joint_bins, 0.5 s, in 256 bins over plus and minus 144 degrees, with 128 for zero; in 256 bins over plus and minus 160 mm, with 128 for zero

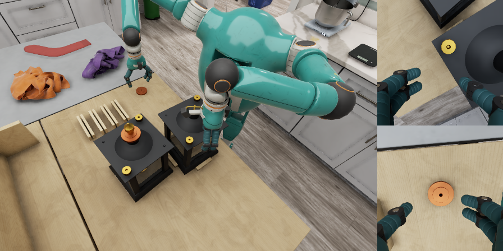R joints 119 113 -130 136 -92 67 62, 269 -391 71, -1 0 -100, -93 37 1, 74, tips 0 -51 146, 12 38 140, -12 41 143. L joints 106 46 -68 84 -77 101 -84, 492 92 259, 0 0 -100, -83 -56 0, 57, tips 0 38 145, 12 -37 147, -12 -35 146. Torso joints 479. Base. Camera 827 197 770, -53 -27 -80, -53 85 7

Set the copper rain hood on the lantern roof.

126 126 126 127 126 124 129 87 128 142 115 128 122 125 128 120 122 128 141 125 138 132 126 176 120 128 128 128 128 128 128 128 128 128 128 128 128 128
